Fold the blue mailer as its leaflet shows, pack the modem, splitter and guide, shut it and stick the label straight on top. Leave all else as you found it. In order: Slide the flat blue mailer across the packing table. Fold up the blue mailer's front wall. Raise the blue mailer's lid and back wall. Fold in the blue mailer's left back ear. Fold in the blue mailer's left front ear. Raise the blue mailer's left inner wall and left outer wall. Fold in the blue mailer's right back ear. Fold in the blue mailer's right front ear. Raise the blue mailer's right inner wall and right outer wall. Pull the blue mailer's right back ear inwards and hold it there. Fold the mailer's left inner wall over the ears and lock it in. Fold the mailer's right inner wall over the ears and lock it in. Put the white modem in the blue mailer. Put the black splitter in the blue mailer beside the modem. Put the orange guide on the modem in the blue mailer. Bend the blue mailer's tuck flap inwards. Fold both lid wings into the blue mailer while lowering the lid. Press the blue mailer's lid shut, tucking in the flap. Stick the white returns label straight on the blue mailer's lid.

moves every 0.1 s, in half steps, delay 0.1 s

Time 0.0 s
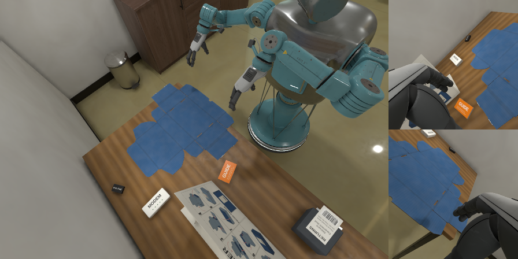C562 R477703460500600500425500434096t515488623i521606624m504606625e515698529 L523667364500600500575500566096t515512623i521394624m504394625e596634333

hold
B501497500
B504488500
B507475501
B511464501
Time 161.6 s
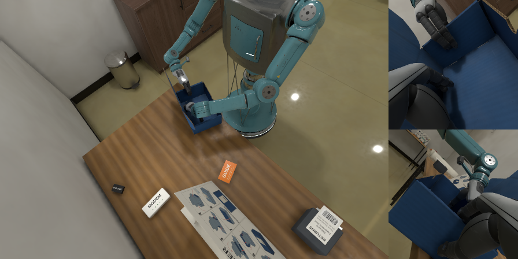C562 R457733426515591462534459415017t515528626i522560626m509561621e468701528 L466739391497600501567503426096t516509623i521396625m504394625e550685384

R496504509475500490500
R496504507479500493500
Lm500505501
hold
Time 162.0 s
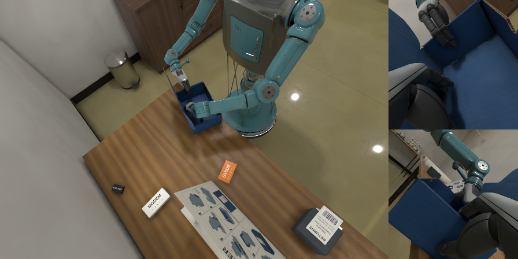C562 R457733427519586453532449420017t515530626i522561626m509562622e471703530 L466739391497600501567503426096t516509623i521396625m504394625e550685384

hold
Rt497519494i499488496m496486496
Rt499529491i499484494m496483491
Rt499534487
Rt500536486
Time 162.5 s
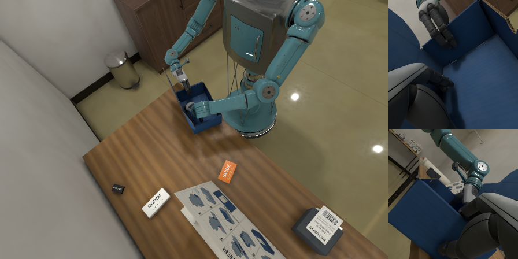C562 R457733427519586452532449420017t514530626i522561626m506563623e471703530 L466739391497600501567503426096t516509623i521396625m504394625e550685384

Rt499536485
Rt499537485
Rt498537484
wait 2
Rt496519494i498488497m498487497
Rt499529489i498483493m499483490
Rt501536485m499483490 Lt500499500
Rt501536485i499484494
Rt500537484i499484494m500483491
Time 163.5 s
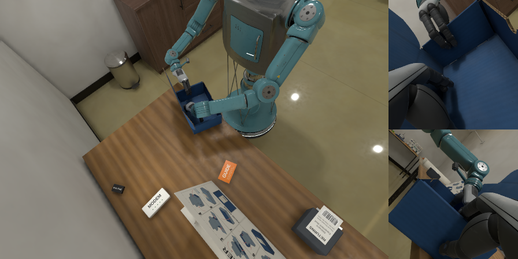C562 R457733427519586452532449420016t513531626i522562626m504563623e472703530 L466739391497600501567503426096t516509622i521396625m504394625e550685384

hold
R497502497498500499500
hold
hold
R498502499484498494500
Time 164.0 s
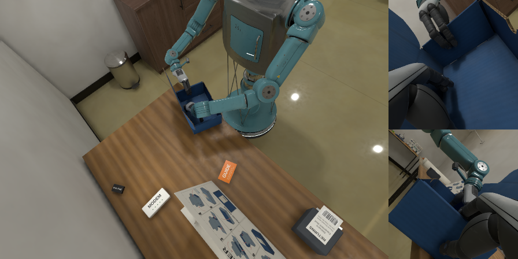C562 R457733427519586452532449420016t513532626i522562626m506563623e472703530 L466739391497600501567503426096t516509622i521396625m504394625e550685384

R496502501475498490500
R496502499479500491500
R498500499t498521493 Lt500499500
Rt501531488
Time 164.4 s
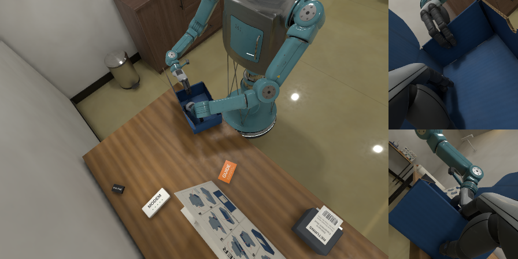C562 R457733428522580445530440425017t513531626i522563626m506564623e474704530 L466739391497600501567502426096t516509622i521396625m504394625e550685384

Rt502536485
Rt502535487i499495499m499490499
Rt502535486i498481492m499483490
Rt502535486i498480492m499483490
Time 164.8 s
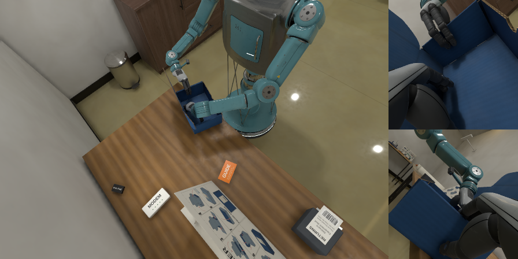C562 R457733428522581445530441425018t513532626i522564626m505564625e474704530 L466739391497600501567502426096t516508622i521396625m504394625e550685384

Rt502535486m500483491
Rt502535486 Lt499499500
Rm501483491
Lt498499500
hold
Lm500504502
hold
hold
hold
hold
Lm500504501
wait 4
Lm499504500
hold
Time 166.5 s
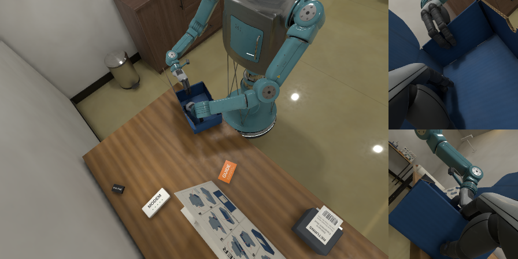C562 R457733428522580445530441425017t512532626i521563625m504564624e474704530 L466739391497600501567503426096t515508622i521396625m504394626e550685384

Lt500500501
Lm500504501
hold
hold
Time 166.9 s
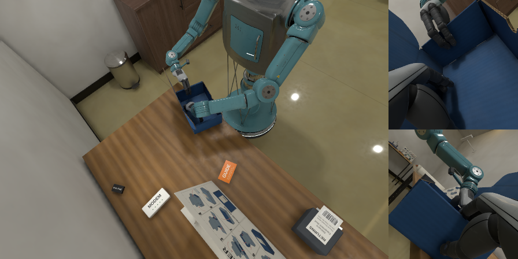C562 R457733428522580445530441425017t512532626i521563625m504564624e474704530 L466739391498600501567502426096t515508623i521396625m504394625e549685384

hold
Lm500503502
Lt501500500
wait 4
R498500494505500503500t503507499i500493498m500495499
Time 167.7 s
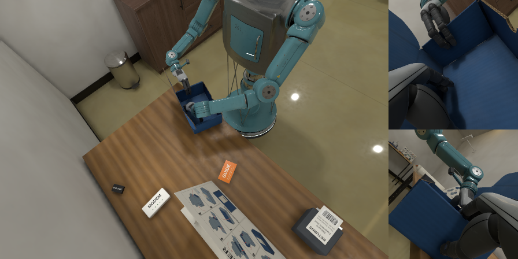C562 R457733428522580445530441425017t512532626i521563625m504564624e474704530 L466739391497600501567502426096t516507623i521396625m504394625e550685384

R500498492519498509500t504521493i500491497m500498500 Lm500503501
R500500492528498511500t506535485i499482493m501493498
R502500491530500510500t507545477i499475489m501489496
R502500491530500512500t506543478m501488495
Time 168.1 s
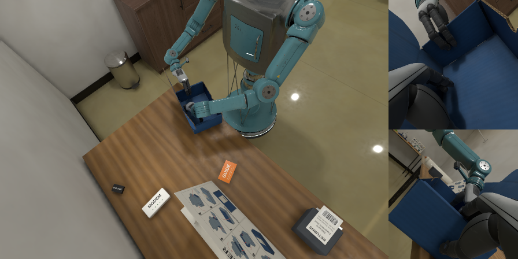C562 R457733428518588457534453418015t514533625i521563625m504564624e469702530 L466739391497600501567502426096t516508623i521396625m504394625e550685384

R502502491533500514500i501475489
R499502490533500514500
R500504492533500514500m500491496
R502506493535500513500 Lm500502501
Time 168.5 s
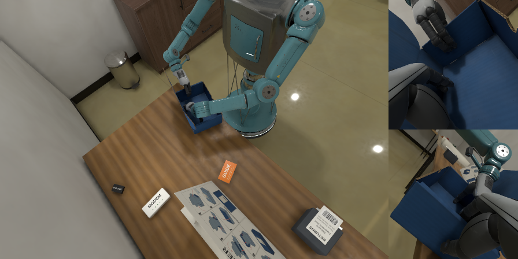C562 R457733427509597479537477410013t513534625i519561624m505562623e463698525 L466739391497600501567502426096t516508623i521396625m504394625e550685384

R500506494535500513500
R499508496523500508500i501478491m500493498
hold
hold
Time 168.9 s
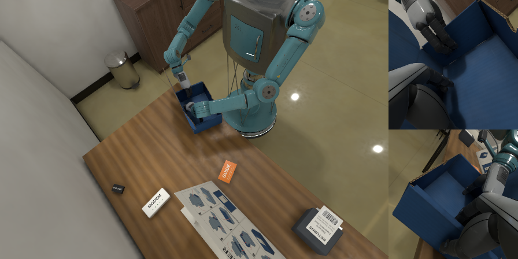C562 R457733427501600499538499407012t513533626i518559623m504560622e459695517 L466739391497600501567502426096t516507623i521396625m504394625e550685384

hold
hold
Rt506543477
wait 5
Lm500502500
Rt505543477
hold
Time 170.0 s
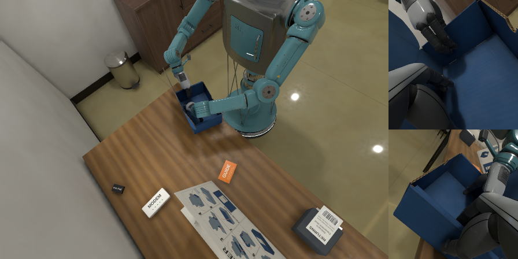C562 R458733427501600499538499407012t513533625i517559623m504561622e459695517 L466739391498600501567502426096t516507623i521396625m504394625e550685384

Rt499516495i503483493m501485493 Lm500502501
Rt502524492i503482492m501483490
Rt504532488
Rt504535486m499487492 Lt501500499
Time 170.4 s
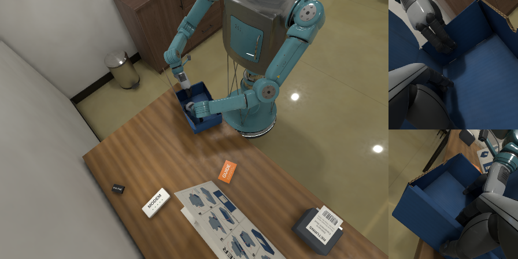C562 R457733426501600499538499407010t513532626i518556622m506556620e459695517 L466739391498600501567502426096t516507623i521396625m504393625e549685384

Rt505537483i501486493
R500504500501500502500t505537482i501486493m499490494
Rt506537481i502485492 Lt501500500
R498502499
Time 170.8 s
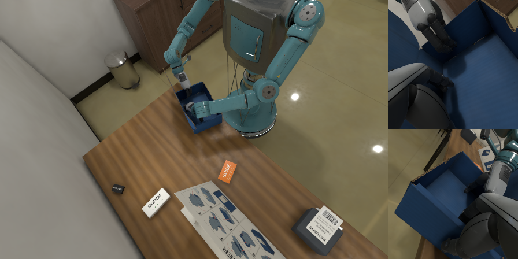C562 R457734427499600500538501407003t513536625i517553621m504554619e459695517 L466739391498600501567502426096t516508622i521396625m504393625e550685384

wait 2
Lm500503502
R498498499
R496492501
R496486501
R496484501
R498486501 Lt499500500
